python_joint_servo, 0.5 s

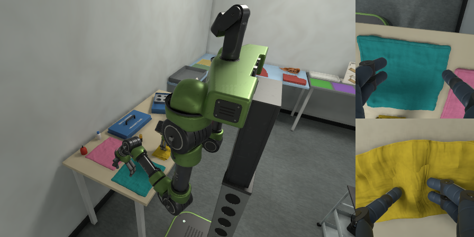R joints 0 -8 100 -40 -92 -91, 411 -290 18, 0 0 -100, 0 100 0, 38, tips 0 -28 145, 12 27 146, -12 27 146. L joints -21 -4 113 -14 -72 -159, 478 97 120, 0 0 -100, 100 0 0, 84, tips 0 51 146, 12 -50 147, -12 -50 147. Torso joints 699. Base. Camera -83 687 1014, 32 -76 -56, -90 -42 6
right.servo_j([-0.002, -0.135, 1.753, -0.696, -1.608, -1.596])
right.gripper.move(0.038)
right.move_thumb(0.000, -0.028, 0.145)
right.move_index(0.012, 0.027, 0.146)
right.move_middle(-0.012, 0.027, 0.146)
left.servo_j([-0.363, -0.065, 1.979, -0.246, -1.254, -2.777])
left.gripper.move(0.084)
left.move_thumb(0.000, 0.051, 0.146)
left.move_index(0.012, -0.050, 0.147)
left.move_middle(-0.012, -0.050, 0.147)
torso.move(0.699)
base.move(0.000, 0.000, 0.000)

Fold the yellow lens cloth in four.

right.servo_j([-0.001, -0.135, 1.745, -0.695, -1.605, -1.595])
right.gripper.move(0.025)
right.move_thumb(0.000, -0.021, 0.146)
right.move_index(0.012, 0.019, 0.147)
right.move_middle(-0.012, 0.021, 0.147)
left.servo_j([-0.364, -0.064, 1.979, -0.246, -1.255, -2.777])
left.gripper.move(0.085)
left.move_thumb(0.000, 0.052, 0.146)
left.move_index(0.012, -0.051, 0.147)
